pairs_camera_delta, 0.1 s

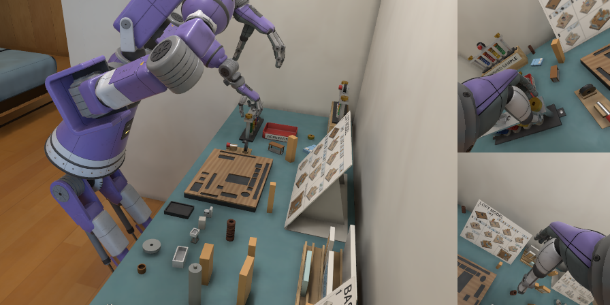R 76 -248 998, -6 88 47, 96 17 -21, 96, tips 15 -12 123, 21 106 124, 4 106 125, -13 107 122. L 89 -165 1656, -7 88 47, -99 -11 7, 38, tips 15 -21 124, 24 -73 125, 7 -74 125, -10 -40 66. Base. Camera 1552, 6 -88 -47

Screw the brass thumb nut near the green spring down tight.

R: position x=+0 y=+0 z=+0 | L: position x=+1 y=-1 z=+0 rotation rx=+0.7 ry=-11.6 rz=-6.8 grip=+1 thumb thumb_x=+0 thumb_y=+0 thumb_z=+0 middle middle_x=+0 middle_y=+0 middle_z=+0 ring ring_x=+0 ring_y=-1 ring_z=-1 | base forward=+0 left=+0 turn_left=+0.0
